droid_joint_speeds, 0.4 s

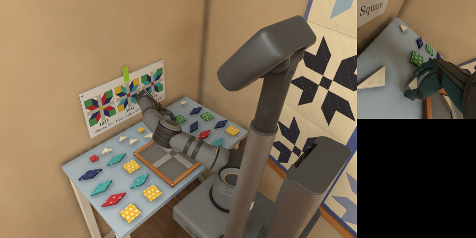R joints -29 74 -68 63 28 79 93, 552 -121 837, 0 1 -100, -39 -92 -1, 44, tips 13 11 105, 18 68 105, 3 68 105. Torso joints 488. Base. Camera -220 557 1691, 55 -55 -63, -70 -72 1

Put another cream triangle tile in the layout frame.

[0.00, 0.00, 0.00, 0.00, 0.00, 0.00, 0.00, 0.55, 0.000, 0.019, 0.000, 0.000, -0.015, 0.000, 0.000, -0.015, 0.000, 0.000, 0.000, 0.000, 0.000]
